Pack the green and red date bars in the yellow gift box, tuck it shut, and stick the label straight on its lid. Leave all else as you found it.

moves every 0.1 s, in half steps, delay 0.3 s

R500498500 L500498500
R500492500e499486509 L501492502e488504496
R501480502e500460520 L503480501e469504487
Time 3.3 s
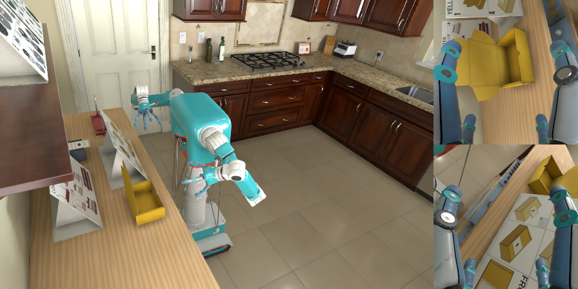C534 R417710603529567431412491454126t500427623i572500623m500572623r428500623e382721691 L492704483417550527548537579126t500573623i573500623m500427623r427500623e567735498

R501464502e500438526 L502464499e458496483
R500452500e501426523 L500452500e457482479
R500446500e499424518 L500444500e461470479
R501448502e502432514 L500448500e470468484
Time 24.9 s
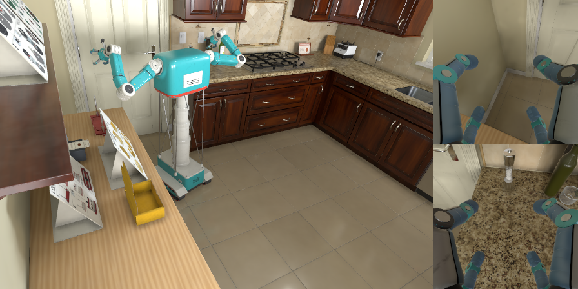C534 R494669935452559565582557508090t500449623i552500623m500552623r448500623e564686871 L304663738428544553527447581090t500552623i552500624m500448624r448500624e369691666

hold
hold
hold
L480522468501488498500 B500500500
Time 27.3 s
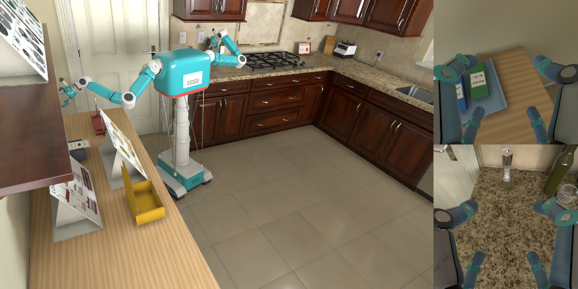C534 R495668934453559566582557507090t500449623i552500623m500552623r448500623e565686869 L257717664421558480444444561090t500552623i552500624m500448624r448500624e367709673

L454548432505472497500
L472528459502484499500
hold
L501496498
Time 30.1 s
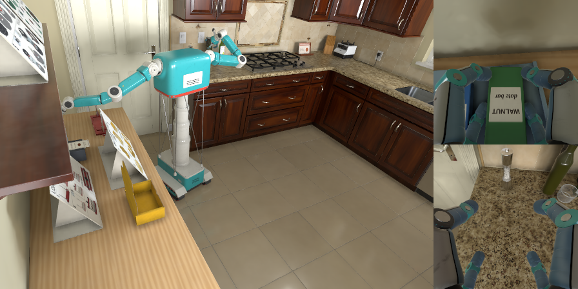C534 R496669934453559566582557507090t500449623i552500623m500552623r448500623e565686869 L240748641428562467431444546064t500536623i535500623m500459623r459500623e343706688

L498438499m500510499r511500499e510490486
L502420507m500511499r512500499
L512424534500502500500m500512499r513500498
L522440564500504500500m500513498r513500498
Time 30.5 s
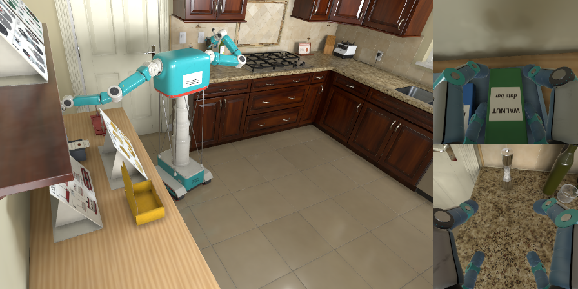C534 R495668933453559566582557507090t500449623i552500623m500552623r448500623e565686869 L240742640429562467431444546065t500537623i536500623m500459624r458500624e345705686

L529464584500506500500m500514498r514500497
L532480596500506500500m500515497r515500497e539534492
L535488603501506498500e533536499
L535490603501508498500m500516497r516500497e527530501
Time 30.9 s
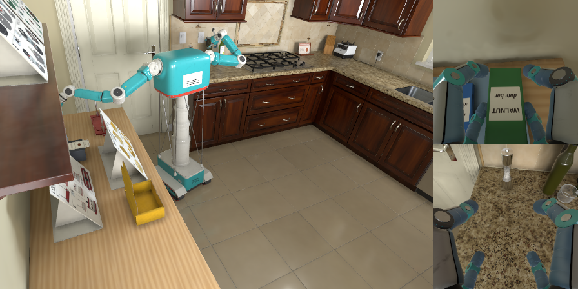C534 R495668934453559566582557507090t500449623i552500623m500552623r448500623e565686869 L244729653428562469432445548065t500537623i537500623m500459624r459500624e353707680

L535492601500510500500m500517496
L533490600500510500500m500518496r517500496
L533490602501512498500r518500496
L533490602501512498500m500519496r519500495
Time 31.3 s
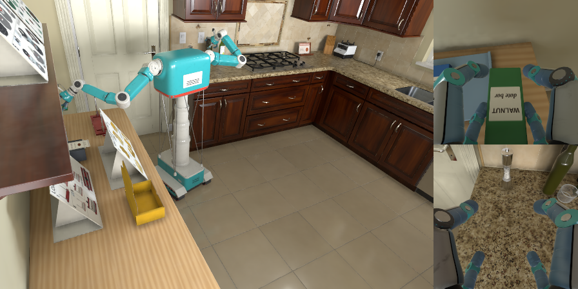C534 R495668934453559566582557507090t500449623i552500623m500552623r448500623e565686869 L252727676426562473435445552065t500537623i537500623m500459624r459500624e360714680

L535490601500514500500
L535490603502516501500m500520495r520500495
L533490600500516500500m500521495e493516517
L534490598500516500500m500522494r521500494
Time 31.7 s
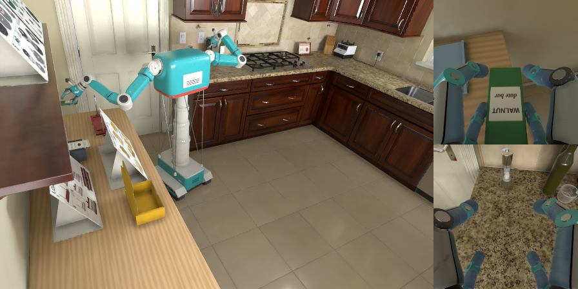C534 R495668934453559566582557507090t500449623i552500623m500552623r448500623e565686869 L260725698424562480440445558064t500537623i537500623m500459624r460500624e361717681

L535490601500518500500
L536490599500520500500m500523494r522500494
L535490601500520500500m500524494r523500494
L533492600502522499500
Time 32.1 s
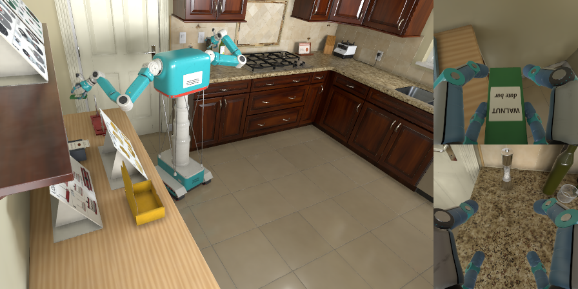C534 R495668934453559566582557507090t500449623i552500623m500552623r448500623e565686869 L267723721422562490448445565064t500537623i537500623m500459623r459500623e360720684

L533492600502524499500m500525493r524500493
L535492601500524500500r525500493
L536490599500526500500m500526493
L535490601500528500500r526500492e469510537
